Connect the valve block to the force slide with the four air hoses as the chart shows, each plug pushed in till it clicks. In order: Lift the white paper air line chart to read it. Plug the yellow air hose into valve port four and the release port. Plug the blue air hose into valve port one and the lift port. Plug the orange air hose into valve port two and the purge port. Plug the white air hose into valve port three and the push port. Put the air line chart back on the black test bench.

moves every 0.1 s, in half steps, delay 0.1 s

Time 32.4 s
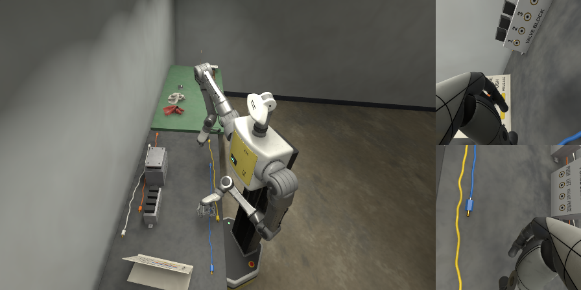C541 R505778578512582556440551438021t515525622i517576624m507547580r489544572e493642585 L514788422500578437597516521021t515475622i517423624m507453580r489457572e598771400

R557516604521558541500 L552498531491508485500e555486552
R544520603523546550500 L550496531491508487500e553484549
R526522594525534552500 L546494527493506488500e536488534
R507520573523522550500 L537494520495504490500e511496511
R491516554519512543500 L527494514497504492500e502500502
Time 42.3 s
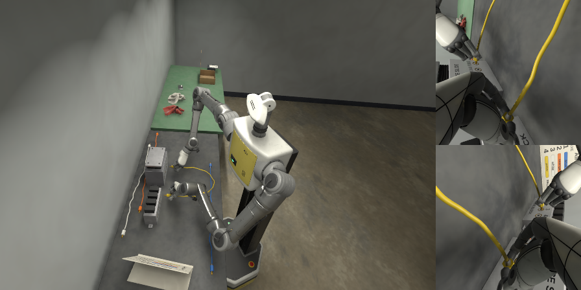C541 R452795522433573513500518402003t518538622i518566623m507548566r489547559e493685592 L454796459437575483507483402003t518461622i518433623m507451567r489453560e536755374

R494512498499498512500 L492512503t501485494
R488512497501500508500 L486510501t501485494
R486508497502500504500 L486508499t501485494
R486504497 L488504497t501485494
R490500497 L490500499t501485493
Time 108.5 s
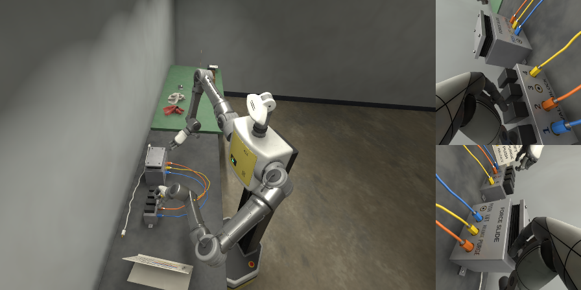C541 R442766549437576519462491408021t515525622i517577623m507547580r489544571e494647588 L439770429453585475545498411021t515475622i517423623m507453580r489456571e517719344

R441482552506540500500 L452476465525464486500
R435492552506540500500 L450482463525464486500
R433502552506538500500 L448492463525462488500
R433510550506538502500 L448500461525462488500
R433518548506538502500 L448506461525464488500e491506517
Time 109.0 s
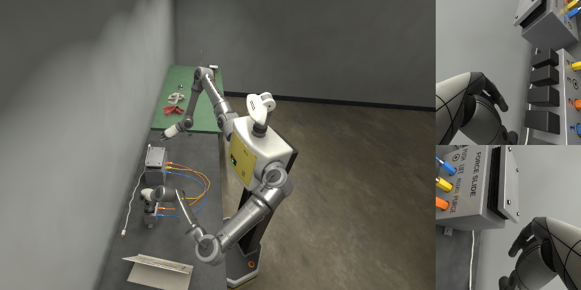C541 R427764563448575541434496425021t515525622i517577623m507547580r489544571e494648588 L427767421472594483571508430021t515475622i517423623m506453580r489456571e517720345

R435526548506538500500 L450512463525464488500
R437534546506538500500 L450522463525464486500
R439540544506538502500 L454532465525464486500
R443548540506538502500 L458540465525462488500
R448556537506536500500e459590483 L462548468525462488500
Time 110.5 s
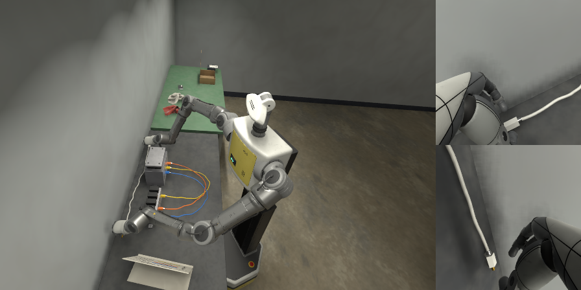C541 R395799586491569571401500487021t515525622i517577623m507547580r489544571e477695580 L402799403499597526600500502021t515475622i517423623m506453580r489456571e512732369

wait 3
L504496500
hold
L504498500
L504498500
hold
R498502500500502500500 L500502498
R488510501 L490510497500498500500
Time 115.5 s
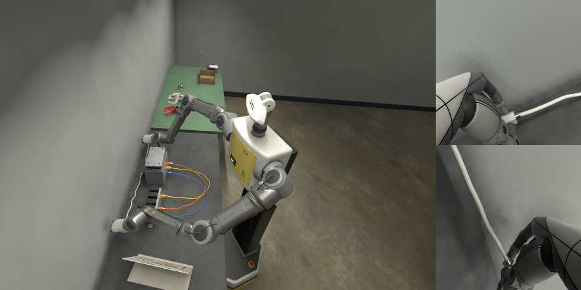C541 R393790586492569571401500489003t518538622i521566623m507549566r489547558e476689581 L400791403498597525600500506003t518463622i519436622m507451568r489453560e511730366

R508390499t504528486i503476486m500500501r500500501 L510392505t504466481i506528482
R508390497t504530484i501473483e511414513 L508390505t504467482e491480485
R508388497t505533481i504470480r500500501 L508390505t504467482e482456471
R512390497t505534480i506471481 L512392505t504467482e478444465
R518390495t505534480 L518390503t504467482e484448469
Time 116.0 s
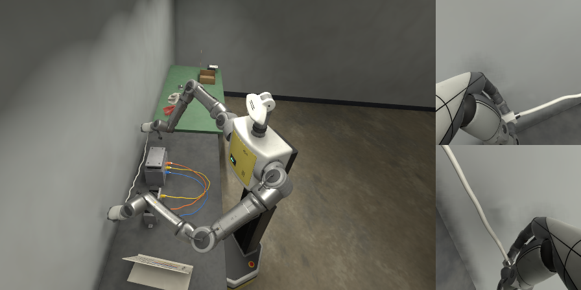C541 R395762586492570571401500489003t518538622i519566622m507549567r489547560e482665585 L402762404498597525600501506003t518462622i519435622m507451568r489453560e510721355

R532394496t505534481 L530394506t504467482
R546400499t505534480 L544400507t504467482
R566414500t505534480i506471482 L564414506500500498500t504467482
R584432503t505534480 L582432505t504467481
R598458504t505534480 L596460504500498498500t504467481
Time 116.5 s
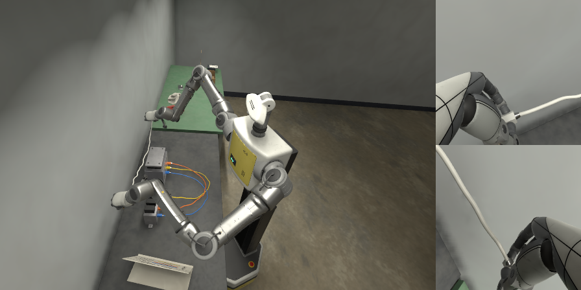C541 R407739585492570571401500489003t518538622i519566622m507549567r489547560e492646587 L413739406498597525600501506003t518462622i519435622m507451568r489453560e512715348

R606480503500500500500t505534480 L604482503500498498500t504467481
R610494503t505534480 L608496503500498498500t504467481e546524465
R610500505500500498500t505534480 L608500505500496496500t504467481e546522467
R608502505500498498500t505534480 L608502505500496496500t503467482
R604506503t505534480 L606506503500496498500t503467482
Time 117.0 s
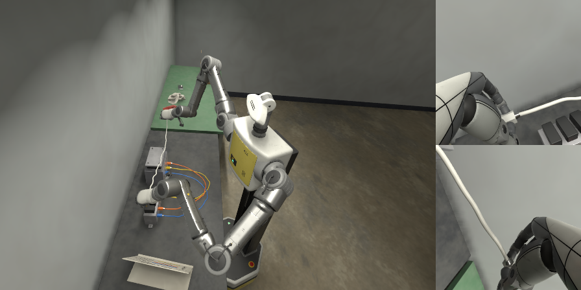C541 R434736586491569572401499488003t518538622i519566623m507549567r489547560e504629584 L441735407496597525599501510003t518462622i519435622m507451568r489453560e524721337

R590524498t505534480 L602526499t503467481
R573546491t505534480 L595550494500498496500t504467481
R551566483t505534480 L581570487t503467481
R535576478t506534479 L571582485t503467481
R530582476t506534479 L565588482500500498500t503469483i505527484e593540486
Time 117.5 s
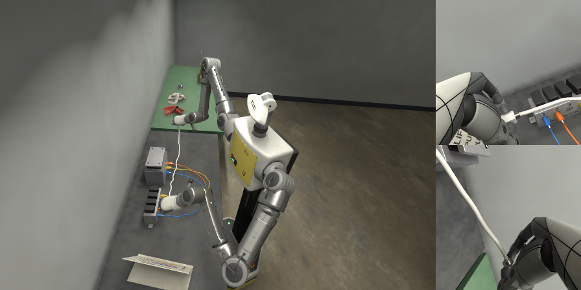C541 R454749583491569571401500487003t518538622i519566623m507549567r489547560e501635586 L467749405496597525599501513003t518462622i519435622m507451568r489453560e548735331

R528584474t505530483i505475486 L563588480t502474486i504522488m500500499r500500499
R526586472t504525487i504479490 L560590478t501479490i503518492m500499497r499499498
R524586473t503520490i502484493m500500499r500500499 L553592479t500484493i501513495m500500498
R519592481t503516492i502487495 L545598481t501485493i501512495r499500500
R515594487m500499500 L535600480t501481491i502516492m500501501r500500501e574520507
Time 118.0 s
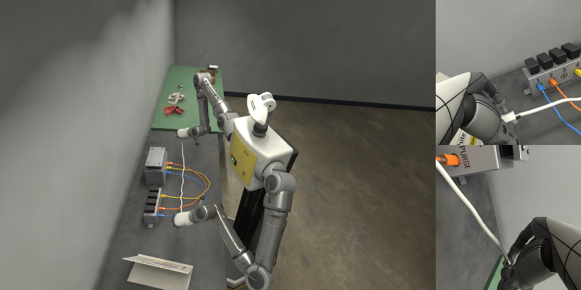C541 R460771578491569571401500488003t518538622i518566623m507549567r489547559e492657590 L481771400497597525599500513004t518462622i519435623m507450565r488453559e569742330

R510596493t503518491i502485494r500500501e472598494 L525602482t501482492i503515493e559518510
R506594498t504522489i504482492m500500501 L515600485t501479490i503518491m500500502e547520517
R504584500t504525487i504479490 L509592489t502476488i504521489r500501501
R504572500t504528485i504476487 L505578492t502473486i505524487
R504558500t505531483i502473484 L502564496t503470484i506526484
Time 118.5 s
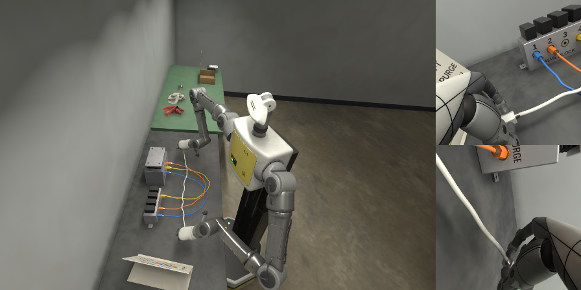C541 R461798577491569572401500488003t518539622i521566623m507549567r489547560e486687588 L485800396497597525599500513003t518462621i519435623m507451568r488453560e585749335

R504546500t506533480i505470481 L502550496t503467482i506529481
R504534500t506534480 L502536498t503467482
R504520498t506534480i506471482 L502524498t503468483i506528483
R504508498t505530483i505475486 Lt502473487i505524487m500500499r500499499
Rt504525487i504479490m500500498r500501498 L502502498t501478490i503519491m500499498r500499498
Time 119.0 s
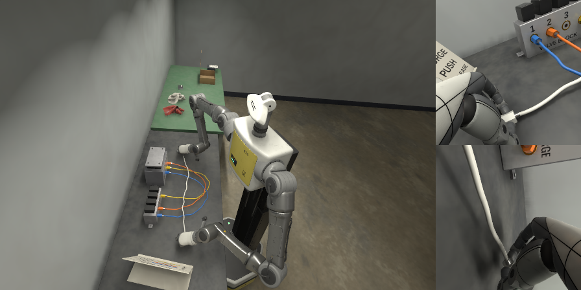C541 R461806577491569572401500488003t518539622i518566623m507549567r489547560e486694587 L485809396497597525599500513003t518462621i519435623m507451568r488454560e587751339

R502498500t504520490i503484493m500501498 Lt500483493i502514494m500500498
Rt503517492i501488495m500500499r500500499 Lt500484493i499514494
Rm500500501r500500501 Lt501484493m500501501r500500501
Lt501484493
Lt501484493
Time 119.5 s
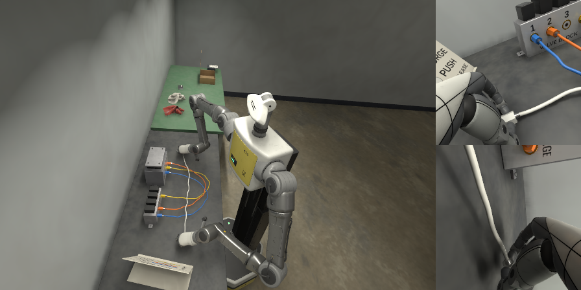C541 R461806577491569571401500488003t518538622i518566623m507549566r489547559e486694587 L485809396497597525599500513003t518462622i518434623m507451566r488453559e587752339

L500500498t501484493m500500501
Lt501483493
Lt501483493
Lt501483493
Lt501484493
Lt501484493
Lt501484493
L502502500t501483493
Lt500492497i501508497
Lt500501500i500501500
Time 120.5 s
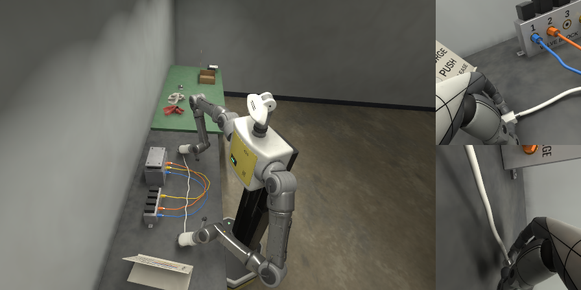C541 R461806577491569571401500488003t518538622i518566623m507549567r489548560e486694587 L485810396497597525599500513003t518462622i518434623m507451567r488453560e586752339

Li500499500
hold
Lt500500499i500499500
Li500499500
Lt499505500i499495500m500500501
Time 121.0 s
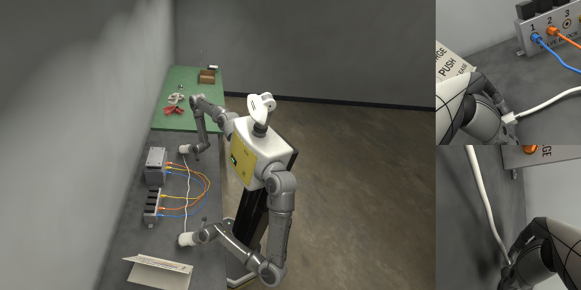C541 R461806577491569571401500488003t518538622i518566623m507549567r489548560e486694587 L485810396497597525599500513006t517464622i518433624m507451567r488453560e586752339

Lt499509500i499491499m500501506r500502505
Lt498510501r501503507
Lm500500506r501501506
Li500499500m500500506r500501506
Lm500501506r500501505
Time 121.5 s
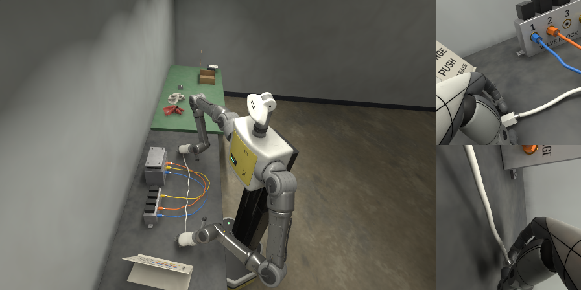C541 R461806577491569571401500488003t518538622i518566623m507549567r489548560e486694587 L485810396497597525599500513021t516475622i517424623m507452574r489455566e586752339

L502492498
L502478500498500500500
L502472500490500499500m500500501
L502476502478500497500e472500500
L502482506470500496500e461506508
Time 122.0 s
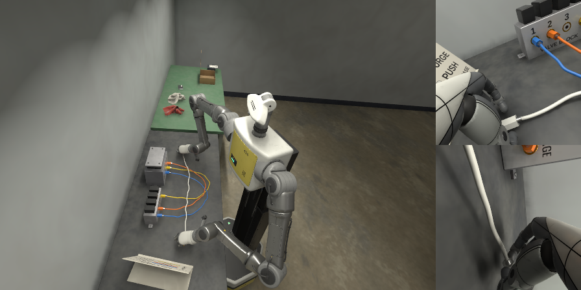C541 R461806577491569571401500488003t518538622i518566623m507549567r489548560e486694587 L485806396497597522599500513021t515476622i517424623m507453580r489456571e585751339

L502484506466500496500
L502484506462500496500
L502486506460500495500
L502488506460500493500
L502490506462500494500
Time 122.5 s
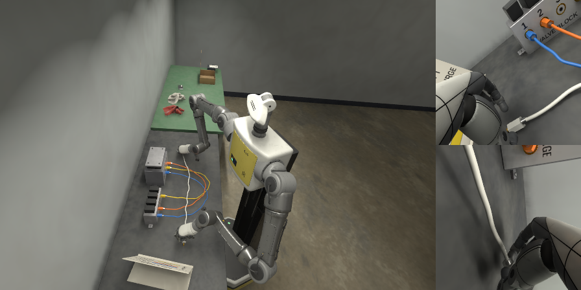C541 R461806577491569571401500488003t518538622i518566623m507549567r489548560e486694587 L485802396500600491599501513021t515476622i517424623m507453580r489456571e575754344

L500490506460500495500e446508533
L502492506460500495500e446506533
L502492506462500494500
L502494506462500494500
L502496506460500493500
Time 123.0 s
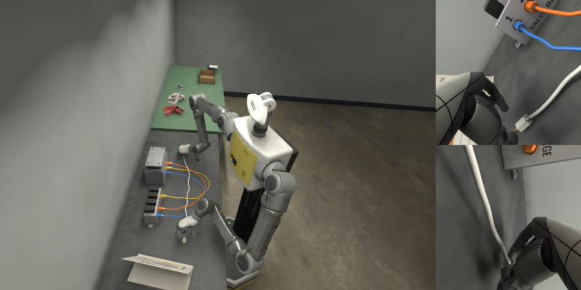C541 R461806577491569571401500488003t518538622i518566623m507549567r489548560e486694587 L485800396505590457599500513021t515476622i517424623m507453580r489456571e562757352

L502498506460500495500
L500498504466500496500
L502498502474500496500e488510535
L502498500484500497500
Le503508516
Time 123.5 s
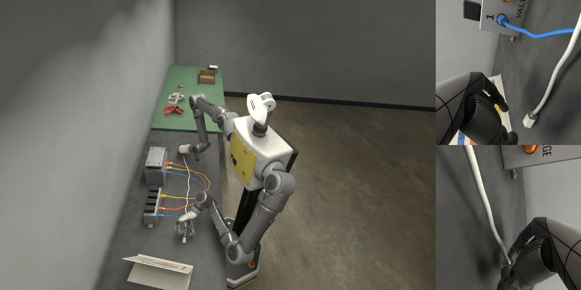C541 R461806577491569571401500488003t518538622i518566623m507549567r489548560e486694587 L485799396509572431599500513021t515476622i517424623m507453580r489456571e554759362

L502500498498500500500
hold
hold
hold
hold
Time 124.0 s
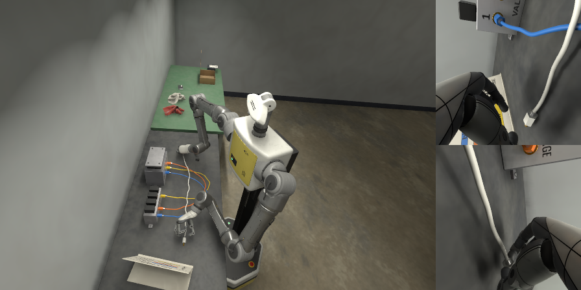C541 R461806577491569571401500488003t518538622i518566623m507549567r489548560e486694587 L485799396510569428599500513021t515476622i517424623m507453580r489456571e554760364

L502506500500506500500
L500514500500510500500
L500526498500514500500
L502534498502514502500
L502536498502508502500
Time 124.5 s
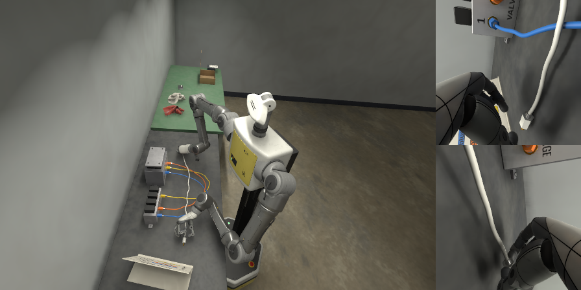C541 R461806577491569571401500488003t518538622i518566623m507549567r489548560e486694587 L484803396504569428600500505021t515476622i517424623m507453580r489456571e556759361

L502532498t500498500i500501501
L502524500t500496499i500503499
L502516500t501489497i501510497m500500497r500500498
Lt500499500i500501500m500500501r500500501
Lm500500501
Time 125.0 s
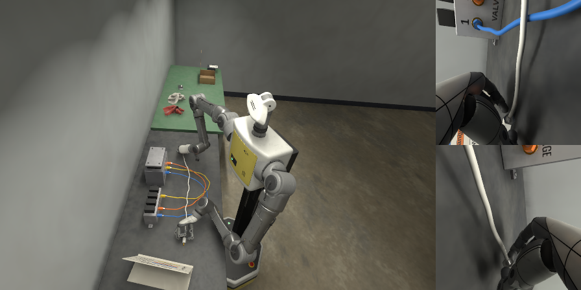C541 R461806577491569571401500488003t518538622i518566623m507549567r489548560e486694587 L484810396502569428600500503015t516471621i518427622m507453579r489456571e557760362

Rt503517491i502488496m500499501r500499500 Lt500501501i500498502r500500501
L502500498t500496501i500503501
Lt501495500
Lt501495500i501505500
Lt501495500i501505500
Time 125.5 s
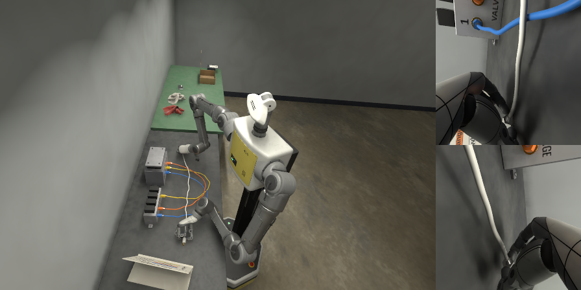C541 R461806577491569571401500488003t518539622i518567624m507548568r489547560e486694587 L484810396502570428600501503011t517468622i518429624m507453580r489456571e557760362

Lt501495500i501505500
Lt501495500i501505500
Lt500494498i501506497
Lt502482492i504519490m500500497r500500497
Lt503471485i506530481
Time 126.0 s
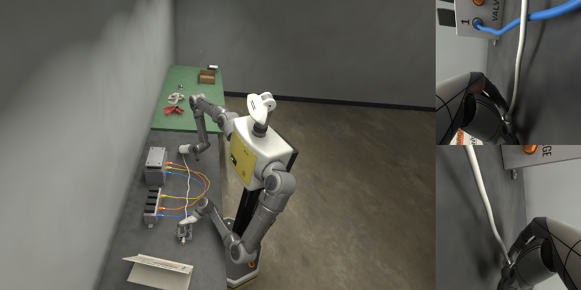C541 R461806577491569571401500488003t518539622i518567624m507548568r489547560e486694586 L484810396502570428600501503005t517463622i518432624m507453580r489456571e557760362

Lt504468483i506531480m500500496r500500497
L504502500t503469484m500500497r500500497
Lt504469484m500500497r500500497
Lt503470485m500500497r500500497
Lt503470485m500500497r500499497
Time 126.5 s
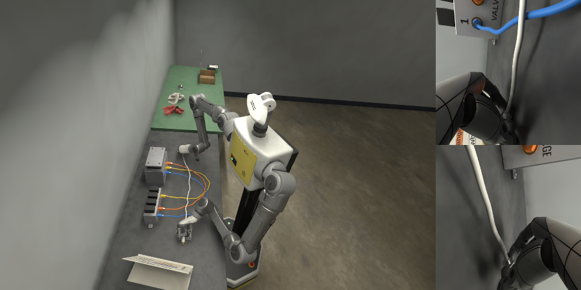C541 R461806577491569571401500488003t518539622i518567624m507548568r489547560e486694586 L484810396502570428600501503000t518460620i519434622m507453575r489456566e557760362

Lt502477490i504524487r500500498
Lt500492497i501509496m500500501r500500501
Lt500500499i500500501m500500502
Lt500500499i500499500
Lt500499499
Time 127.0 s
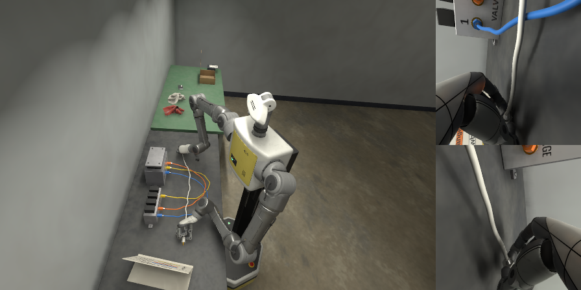C541 R462806577491569571401500488003t518539622i518567624m507548568r489547560e486694587 L484810396502570428600501503004t518463621i519433622m507453574r489456565e557760362

Lt500499500i500499500
Lt500501500i500497500
hold
Ri503486495 Li500496501
L502496500
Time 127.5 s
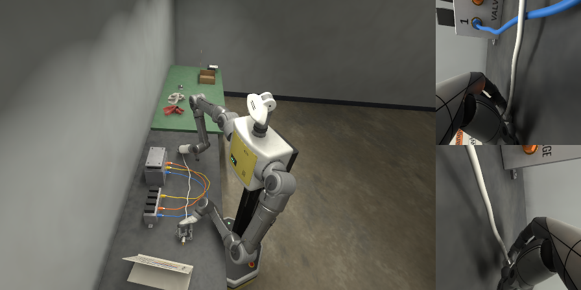C541 R461806577491569571401500488003t518539621i519567624m507548568r489547560e486694586 L484810396502570428600501503006t517464621i519431621m507453574r489456565e557760362

L504492500
Rt502515493i501485494 Lt500501500m500500501r500500501e492496495
Lt499504501i499501501m500500503r500501503
Lm500500504r500501504
L502498498t499504501m500500504r500500504
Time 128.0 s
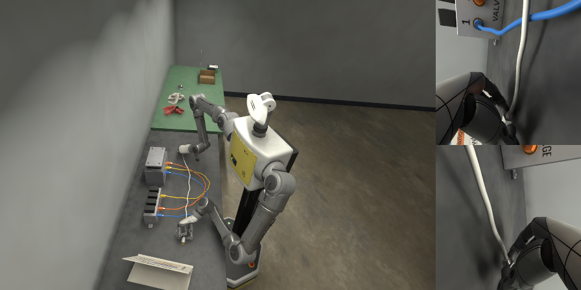C541 R461806577491569571401500488002t518539621i518567624m507548568r489547560e486694587 L484809396502570428600501503009t517466621i518429623m507453576r489457567e557760361

Lt500498501i500502500m500500503r500500503
Lt500496501i500505500r500500502
hold
Lt501495500i501505500
Lt501495500i501505500
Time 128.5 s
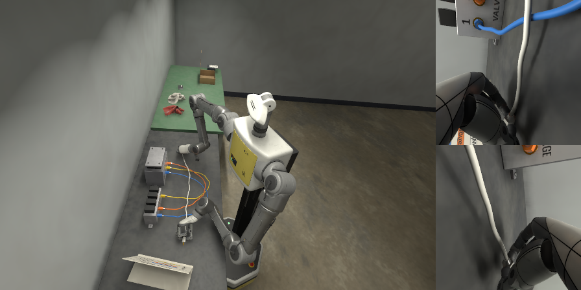C541 R461806577491569571401500488002t518539621i518567624m507548568r489547560e486694587 L484809396502570428600500503006t517465623i518433624m507453580r489457571e557760361

Lt500494498i501506497
Lt502481492i504519490m500500498r500499497
Lt504470484i506529480m500500496r500500497
Lt504467482i505531478r500500497
Lt505467482i502531478m500500497r500500497
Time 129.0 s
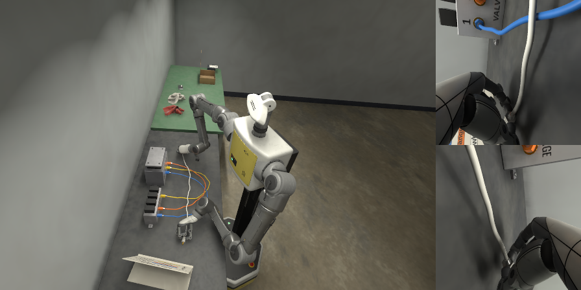C541 R461806577491569571401500488002t518539621i518567624m507548568r489547560e486694587 L484809396502570428600500503001t518462622i522435623m507453577r489456568e556759361

Lt504467482m500500497r500500497
Lt505466482m500500497r500500497
Lt505466482m500500497r500499497
R502492498 L502492498t505466482m500500497r500499497
R502480498 L502480498t505467482m500500497r500499497
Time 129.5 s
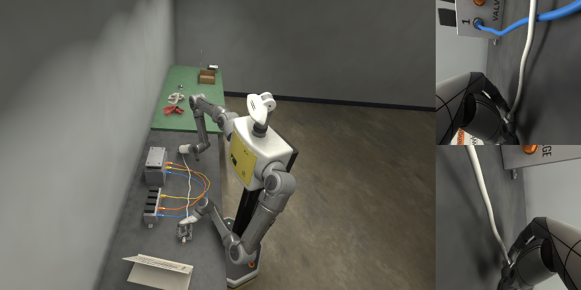C541 R461806577491569571401500488002t518539621i518567624m507548568r489547560e486694587 L484809396502570428600500503002t518462622i519435623m507453572r489456564e557760361

R502468496500494500500 L502464502500506500500t505467482m500500497
R503460488502484498500 L499454508500516498500t505467482m500499498r500499498
R501456478504474494500 L493450512500528498500t505467482m500499498
R500454468505464492500t502517493i503484492 L487446519500538496500t505467482m500499499r500498499
R499458458503458492500t503520491i504480490e496456502 L480450525500544496500t505467481m500499499e469462454
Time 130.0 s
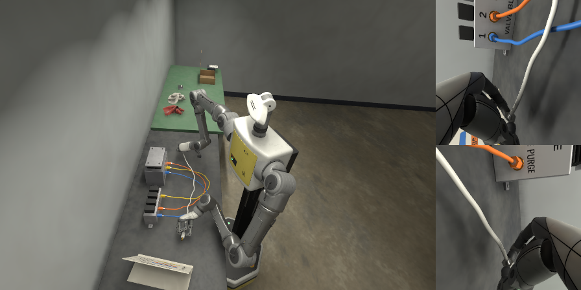C541 R461796573480568571405504469002t518539621i518567624m507548568r489547560e487684589 L482797399489570429599499483002t518462622i519435623m507452568r489454560e554755354

R495464450503456492500t503524488i505477487 L476460529502548496500t505467481e465458454
R493474445505456492500t504527486i505475485 L474470530502548496500t505467482e467458458
R494480439505454492500t504530484i505472483 L472478534502548494500t505467482e464458464
R492488433503454490500t505533481i507470480 L469484540502548494500t505467482e462456468
R492494429503454490500t505533481 L467492542502550496500t505467482e460456471
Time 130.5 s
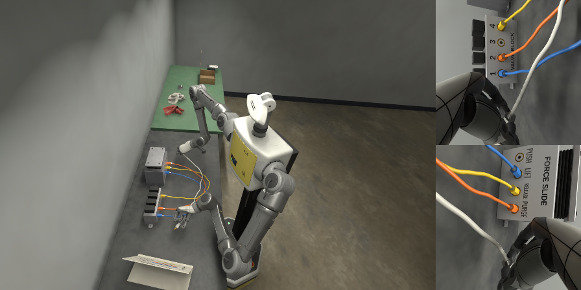C541 R458789557458568560426513434002t518539622i519566624m507548568r489547560e486677588 L473789409463571441581494442002t518462622i519435623m507451568r489453560e545744344

R493496423503454492500t505532481 L465496546502550496500t505467482e457456477
R491496415505454492500t505532481 L465498548502550494500t505467482e455454483
R490498409505454490500t505532481 L467498552504550494500t505467481e453452489
R492498405503454490500t505532481 L468500556504548496500t505467481e448452495
R494498401503454490500t505532481 L470498558504548496500t505467481e444452502
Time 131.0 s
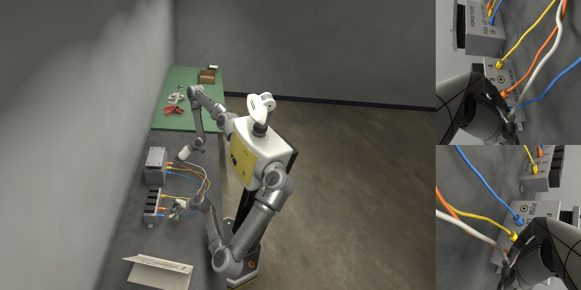C541 R454789533442570542461521410002t518539622i518566623m507548568r489547560e481678586 L462789424443573463547492412002t518462622i519435623m507451568r489453560e532732340

R497498398503456490500t505532481 L472498560504548494500t505467482
R496498404503460492500t505532481 L476498559502544494500t505467482
R498496414500466494500t505532481 L483498551502538496500t505467482
R500496434500474494500t505532481 L489498539502528496500t505467481
R503496452500482496500t505532481 L494498528502520496500t505467481
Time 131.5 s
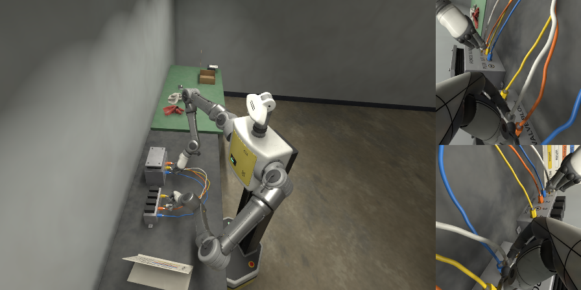C541 R453789509435573523495526403002t518539622i518567623m507548568r489547560e474682580 L456789439436576486512492401002t518462622i519435623m507451568r489453560e519722344

R504498472500490498500t505532481i507469480 L497498516502512498500t505467481
R503498486t504530483i506471482 Lt505467481
Rt503526486i505475486m500501499r500501499 Lt505467481
Rt503521490i504480490m500501498r500501498 Lt505467481
Rt502515493i502485493r500501499 Lt505467481
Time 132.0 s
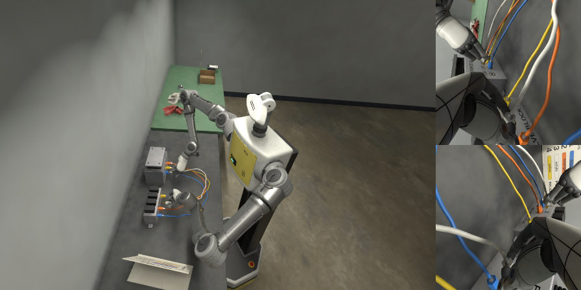C541 R453789505435573520500526403002t518539622i519566624m507549567r489547559e473683579 L455789442436576490507493400002t518462622i519435623m507451568r489453560e517720345

Rt502515493i502486494 Lt505467481
Rt502515493m500500501r500500501 Lt505467481
R504500500 L504498500t505467481
Lt505467481
R502498500 Lt505467481
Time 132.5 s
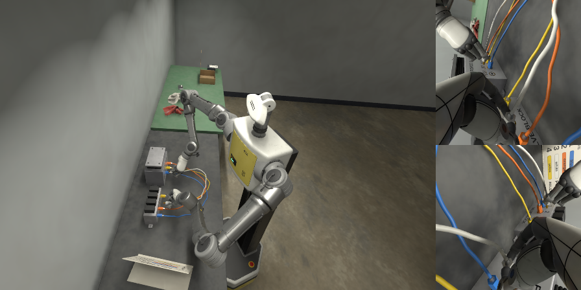C541 R453789505435573520500526403003t518539622i518566624m507549567r489547559e473683579 L455789442436576490507493400002t518462622i519435623m507451568r489453560e517720345

Lt505467481
Lt505467481
R504498498 L502498500t505467481
R505502492 L502500506t505467481
R503506484500498502500 L499504514500500502500t505467481
R501510480500498504500 L499512522500500504500t505467481
R499516478502498506500e481528481 L496518524500500506500t505467481
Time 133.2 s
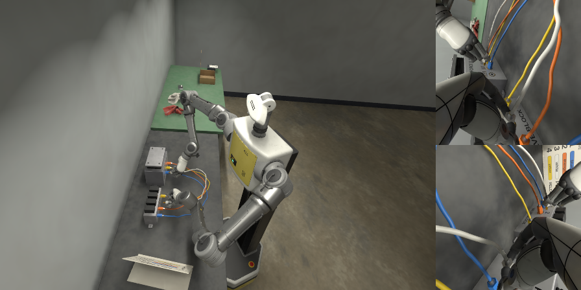C541 R453790503434573519500526403003t518539622i518566624m507549567r489547559e472686578 L454790444436576490507493401002t518462622i519435623m507451568r489453560e517723348

R499522482502498506500e481530479 L495524520499500508500t505467481
R495524484500498506500 L493526516501502508500t505467481
R491522489 L491524509t505467481
R488516493 L488518505t505467481
R490510495 L488510501t505467481
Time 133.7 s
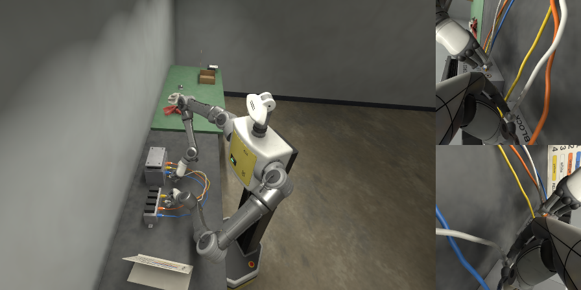C541 R451796500431570519500526403003t518539622i518566624m507549567r489547559e469693574 L452796448432573491507493400002t518462622i519435623m507451568r489453560e519729352

R490504497 L490504499t505467481
R492500499t502515493m500499501r500499501 L494498500t505467481
R494498500t502515493 L494498498t505467481
R494496500t502515493 L494498498t505467481
R494496500t502515494 L494498500t505467481
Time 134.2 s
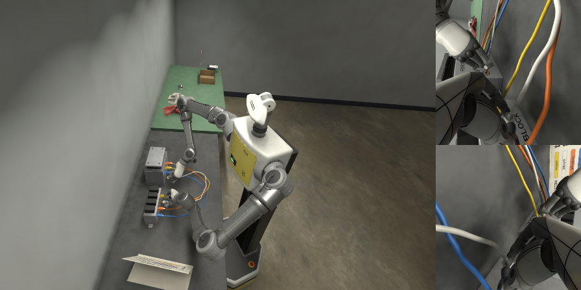C541 R448798499431570519500526403002t518539622i518566624m507549568r489547560e468693573 L449798448432573491507493400002t518462622i519435623m507451568r489453560e518730354

R494498498t502515494 L494498500t505467481
R494498498t502515494 L496498500t505467481
Rt502515493 L498498500t505467481
Rt502517492i503484492 Lt505467481
Rt503521490i504481490 Lt505467481
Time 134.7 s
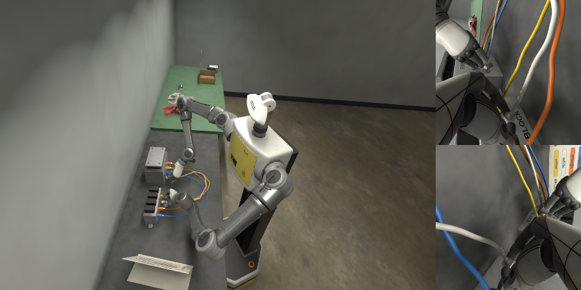C541 R446798499431570518500526403002t518539622i518566624m507548568r489546560e468693573 L447798448432573491507494400002t518462622i519435623m507451568r489453560e517730355

Rt503524489i505478488 Lt505467481
Rt504528485i505473484 L498498498t505467481
R496500498t504531483i504471481 L494498498t505467481
R490500499t505533481i507470480 L490500499t505467481
R484498499t505533481 L484500499t505467481
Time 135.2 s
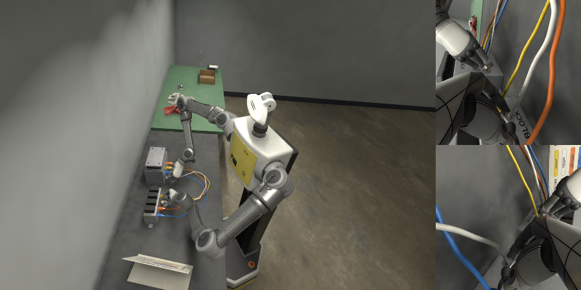C541 R446798499431570518500526403002t518539621i518566623m507548568r489546560e468693573 L447798448432573491507494400002t518462622i519435623m507451568r489453560e517729355

R480500499t504533482 L480500499t505467481
R480500499t504533482 L480500497t505467481
R478500499t505533482 L476502496t505466481
R474500498t505533482 L474502498t504467482
R472502498t504533482 L472502498t504466482
